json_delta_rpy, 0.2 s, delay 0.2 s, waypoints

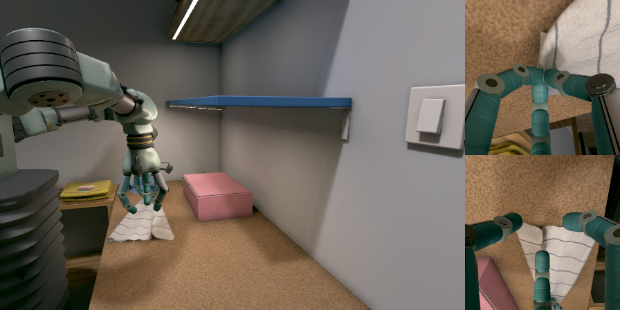R 479 -93 131, 4 2 -100, -84 54 -3, 47, tips 0 -32 146, 27 16 146, -28 16 146. L 466 229 48, 1 8 -100, 8 -99 -8, 0, tips 0 10 144, 8 -2 144, -2 -4 142. Base. Camera 529 -835 385, 23 96 -17, 97 -23 1

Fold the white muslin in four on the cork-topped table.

{"right": {"position": {"x": 3.1, "y": 8.7, "z": -9.4}, "rotation": {"roll": -0.7, "pitch": 0.7, "yaw": 1.6}, "grip": 0.35, "thumb": {"thumb_x": 0.0, "thumb_y": -0.5, "thumb_z": 0.0}, "index": {"index_x": 1.0, "index_y": 0.5, "index_z": 0.0}, "middle": {"middle_x": -0.9, "middle_y": 0.6, "middle_z": 0.0}}, "left": {"position": {"x": 2.6, "y": 23.2, "z": -10.4}, "rotation": {"roll": 0.2, "pitch": 0.2, "yaw": 0.0}, "grip": 0.08, "thumb": {"thumb_x": 0.0, "thumb_y": -17.4, "thumb_z": -10.7}, "index": {"index_x": -23.4, "index_y": 10.7, "index_z": -17.0}, "middle": {"middle_x": 16.4, "middle_y": 12.1, "middle_z": -15.2}}, "base": {"forward": -0.2, "left": 0.1, "turn_left": 0.0}}
